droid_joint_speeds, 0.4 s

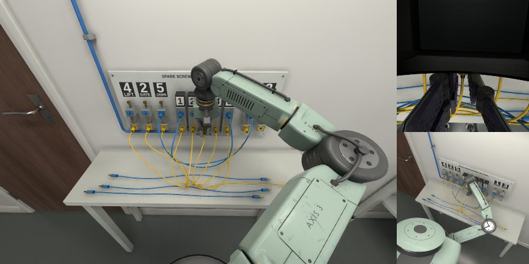R joints 58 104 -72 104 100 -96 48, 731 -25 187, 19 0 -98, 2 -100 1, 12. Torso joints 598. Base. Head 0 38. Camera 242 0 560, 79 0 -61, 0 -100 0

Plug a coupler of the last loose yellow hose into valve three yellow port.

[0.15, -0.03, 0.04, 0.27, -0.20, 0.20, 0.12, 0.92, 0.000, 0.000, 0.000, 0.000, 0.00, 0.00]
